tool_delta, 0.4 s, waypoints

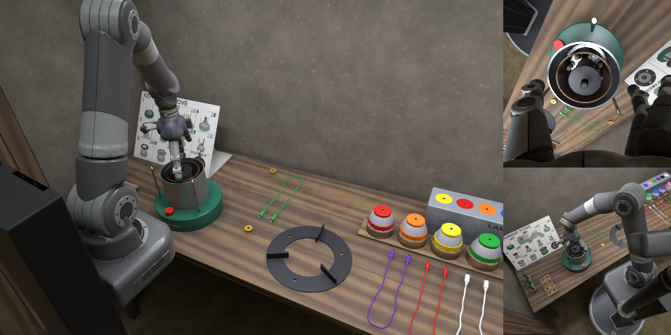R -311 748 1110, 0 100 -3, -10 3 99, 152, tips 0 -91 177, 30 124 157, 0 88 178, -30 124 157. Base. Camera 1764, -5 58 81, 100 8 0

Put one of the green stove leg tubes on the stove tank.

R552547469499501536469t500517500i500500500m500480500r500500500 B500500500
